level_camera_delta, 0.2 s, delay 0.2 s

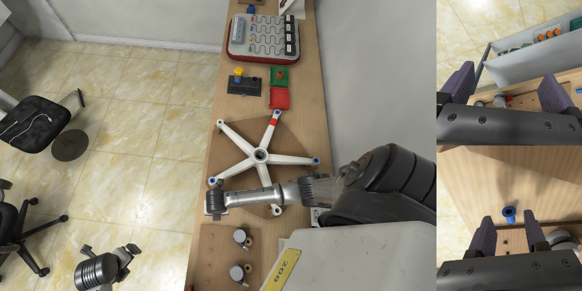R -6 895 92, 1 100 -8, 100 0 2, 42. L -317 784 -87, 0 100 0, 62 0 79, 94. Base. Head -52 66. Camera 951, 0 91 41, 100 0 0

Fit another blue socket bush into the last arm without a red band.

R499529505499501500500
